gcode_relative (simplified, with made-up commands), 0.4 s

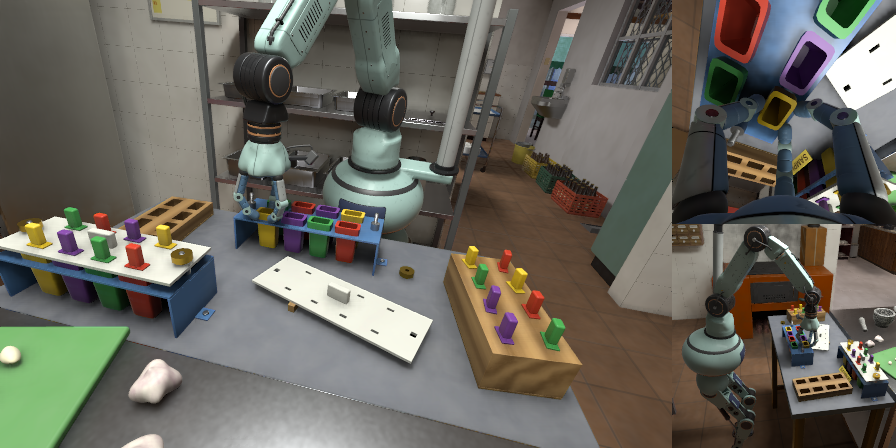R 413 -124 91, -3 -2 -100, 100 9 -3, 33, tips 0 -33 147, 17 11 145, -17 11 145. Base. Camera 947 177 383, -86 -24 -45, -31 95 8

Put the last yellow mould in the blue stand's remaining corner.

G91 G1 X0.0 Y0.0 Z0.4 A0.0 B0.0 C0.0 S54.0
M100 (thumb) 0.0 -3.8 -0.5
M100 (index) 11.6 6.2 1.1
M100 (middle) -10.4 5.9 1.6
